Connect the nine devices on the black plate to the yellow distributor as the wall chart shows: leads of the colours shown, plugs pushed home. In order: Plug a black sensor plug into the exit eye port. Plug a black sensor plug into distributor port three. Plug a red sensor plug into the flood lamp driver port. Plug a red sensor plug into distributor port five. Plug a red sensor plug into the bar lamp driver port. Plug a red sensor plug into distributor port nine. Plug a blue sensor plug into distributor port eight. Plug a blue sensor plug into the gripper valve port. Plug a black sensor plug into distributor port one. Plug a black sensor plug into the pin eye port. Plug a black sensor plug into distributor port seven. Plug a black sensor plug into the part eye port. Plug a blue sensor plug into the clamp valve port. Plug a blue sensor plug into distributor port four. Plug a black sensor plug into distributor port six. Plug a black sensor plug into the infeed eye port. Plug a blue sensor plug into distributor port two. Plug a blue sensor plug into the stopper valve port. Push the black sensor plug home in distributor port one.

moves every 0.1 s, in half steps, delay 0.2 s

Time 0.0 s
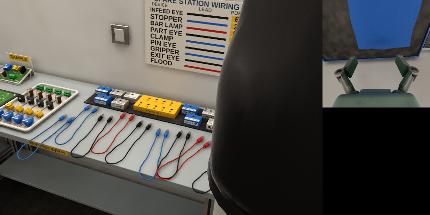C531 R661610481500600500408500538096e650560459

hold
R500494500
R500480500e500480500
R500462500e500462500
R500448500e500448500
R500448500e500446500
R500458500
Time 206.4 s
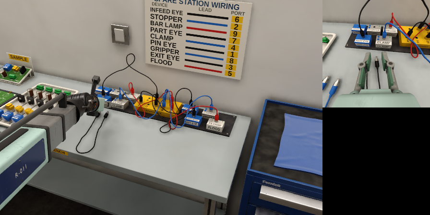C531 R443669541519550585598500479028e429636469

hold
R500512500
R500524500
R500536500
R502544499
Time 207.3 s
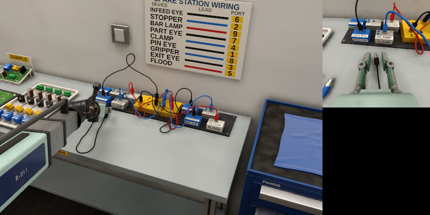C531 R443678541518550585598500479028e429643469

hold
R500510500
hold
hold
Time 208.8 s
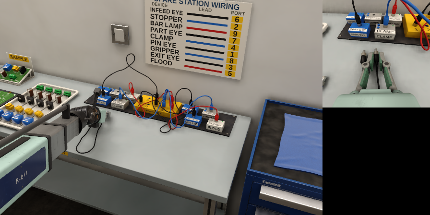C531 R443682541518550585598500479013e429646469

R500426500499508514500
R500402500501518530500
R500394500502532552500
R503398501502546572500
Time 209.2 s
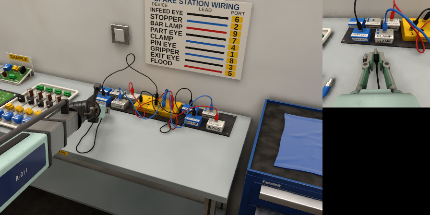C531 R443673541518551584597506476013e429638469

R508406507503556586500
R519414512501564591500
R531424519502568593500
R544434528501570591500
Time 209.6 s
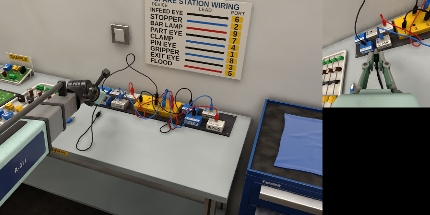C531 R444657542517558580576544451013e431622472

R556448535501572591500
R565462541500574590500
R569476544499578588500
R572486546499580583500
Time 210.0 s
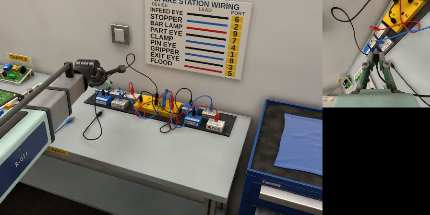C531 R452648546516566573522570432013e438610480

R572492546498582582500
R575496547499584579500
R575496547499586579500
R575498547498588577500
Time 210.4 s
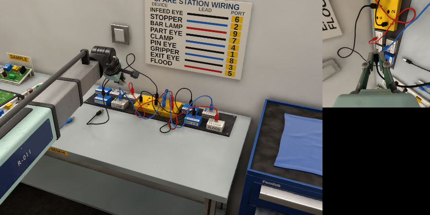C531 R463646554515574566459565436013e449605492

R575500547497590575500
R574506545497592571500
R571518545496594569500
R568532542495594565500
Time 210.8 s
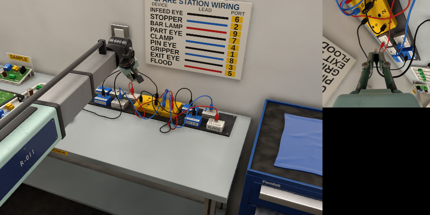C531 R475646561513580558413537468013e461601504

R557556536496586558500
R549576530495574549500
R531588519498552533500
R518584511
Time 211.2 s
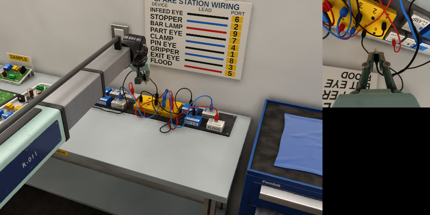C531 R485653567511586550401505514013e471605515

R506566503499512507500
R503544501
hold
R500512500
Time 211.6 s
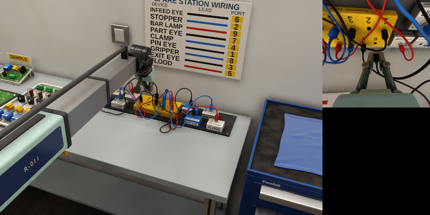C531 R487665569511587549403498526013e473615517

hold
hold
hold
R500504500
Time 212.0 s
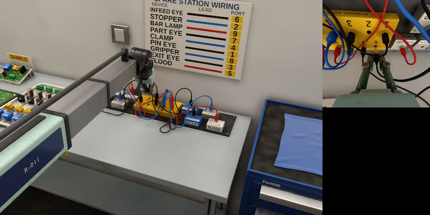C531 R487666569511587548403498526013e473616517

R500510500
R500516500
R500520500
R500522500
R500524500
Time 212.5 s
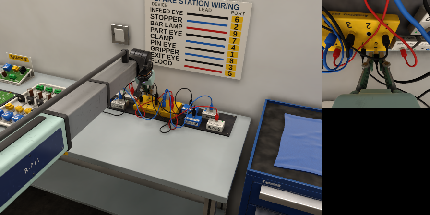C531 R487668569511587549403498526013e473618517

R500526500
R500530500
R500528500
R500528500
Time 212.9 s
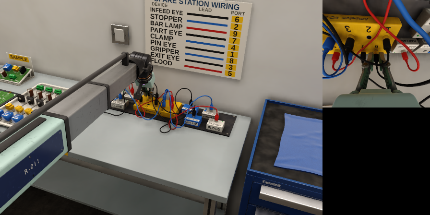C531 R487671568511586549403498526013e473620517

R500526500497500502500
R500518500
R500510500
R500502500
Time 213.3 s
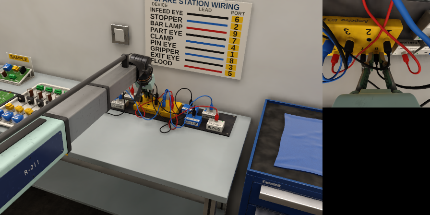C531 R488672568511586550403498526013e473622517

R500498500
R500494500
hold
hold
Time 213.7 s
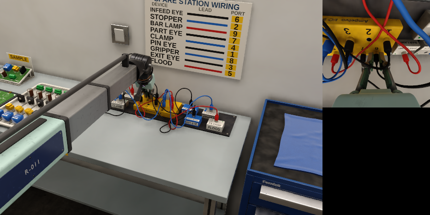C531 R488672568511587549403497526013e473621517

R499500498
R499506498
R499508498
hold
hold
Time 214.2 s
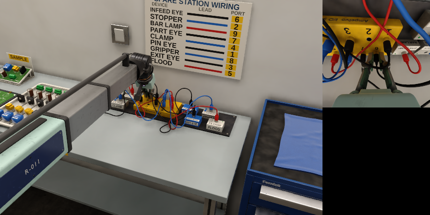C531 R488672568511587549403497526013e473621517

R500508500498500501514
hold
hold
hold
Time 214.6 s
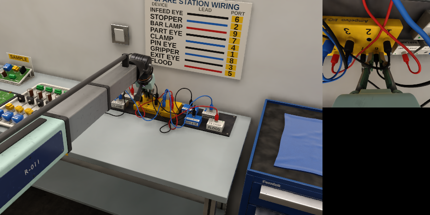C531 R488672568511587549403497526016e473622517

hold
hold
hold
R499482494
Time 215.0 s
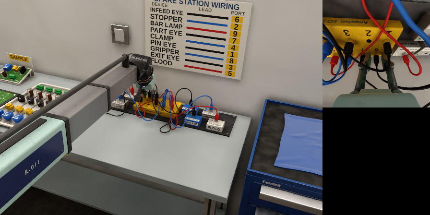C531 R488673568510587548403497526027e473622517

R496460489
R494424481
R487398473501502502500
R464384472507512512500
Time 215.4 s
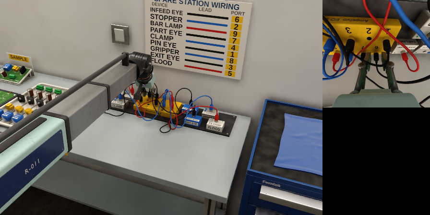C531 R487668567510587548403497526027e473617516

R433390476513524527500
R403418486519538546500
R383452497521546562500
R374480505519552574500
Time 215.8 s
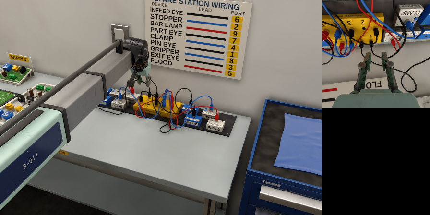C531 R479651563506585553408484536027e468603510

R372494510516552581500
R371500511510550586500
R371502511502546589500
R374502509492542592500
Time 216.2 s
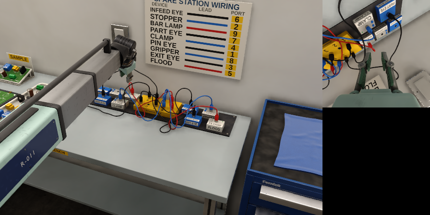C531 R458648564488578561436447555027e459604505

R374502509484540594500
R374502509475536594500
R376502508468534594500
R378504507460530592500
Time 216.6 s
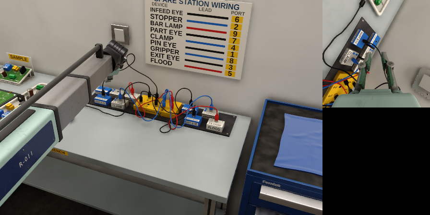C531 R438648566465570563483429569027e452609506

R379508506452526589500
R384520506445522586500
R393536506438520581500
R409560506437516572500
